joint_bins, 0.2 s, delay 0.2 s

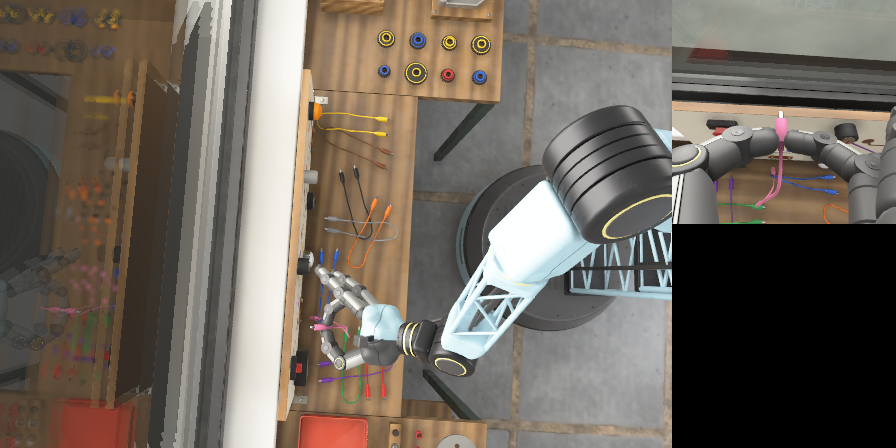R joints 2 56 33 116 37 -58 54, 806 224 326, 83 -5 -55, -5 -100 2, 4, tips 0 -17 159, 30 110 169, 0 10 161, -30 103 172. Torso joints 802. Base. Camera 793 118 1467, 0 -9 -100, -100 -3 1

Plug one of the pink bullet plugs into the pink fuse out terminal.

129 122 129 130 132 131 126 0 128 129 127 128 126 128 128 127 127 128 126 129 128 128 128 128
